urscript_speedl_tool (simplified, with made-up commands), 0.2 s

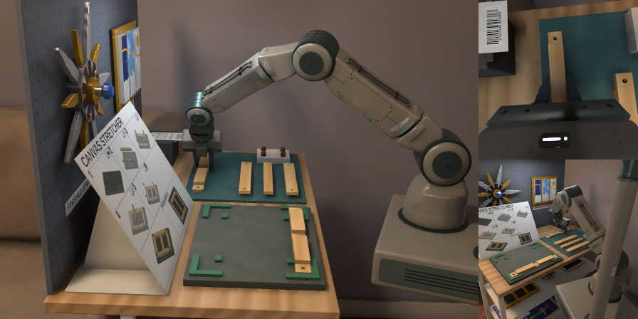R -94 560 1555, 2 86 52, 100 0 -3, 29. Camera 1386, 1 33 94, 100 -2 0

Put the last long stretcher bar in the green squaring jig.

speedl(in_tool([0.025, 0.001, -0.049, 0.00, 0.00, 0.00]), a=5)
rq_move(210)
